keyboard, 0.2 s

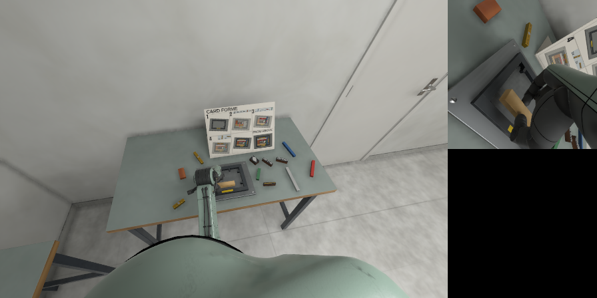R -23 826 442, 39 92 -9, -18 17 97, 9, tips 22 36 129, 24 74 131, 8 54 76, -14 51 67. Base. Head -31 50. Camera 876, 0 77 64, 100 0 0

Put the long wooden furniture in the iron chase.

> d1 f1 x9
